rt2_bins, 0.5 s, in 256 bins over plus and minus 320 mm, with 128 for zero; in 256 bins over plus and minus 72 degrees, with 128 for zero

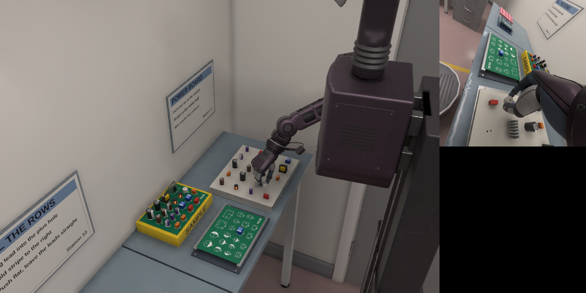R 300 -248 878, -1 0 -100, 59 80 -1, 6, tips 13 26 104, 13 52 105, 6 37 55, -8 35 49, -18 34 45. Base. Camera 63 790 1792, 28 -76 -59, -94 -33 -3

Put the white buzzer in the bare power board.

0 139 154 128 129 127 73 255 128 129 128 128 127 128 128 128 128 128 128 128 128 128 128 128 128 128
